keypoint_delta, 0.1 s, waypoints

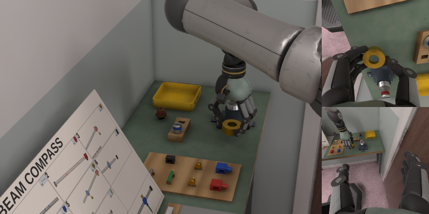R 588 482 1303, -80 50 33, 37 -2 93, 126, tips 0 -75 145, 23 74 147, 0 74 147, -23 74 147. L 169 722 1222, 0 100 -1, -86 0 51, 45, tips 0 29 144, 23 -26 146, 0 -34 147, -23 -23 146. Base. Camera 778, -1 48 88, 100 2 0

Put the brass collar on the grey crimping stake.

R500500500501501500501500500 L499443510508499478494499522t500475491i500513497m500523495r500509498 B499500500
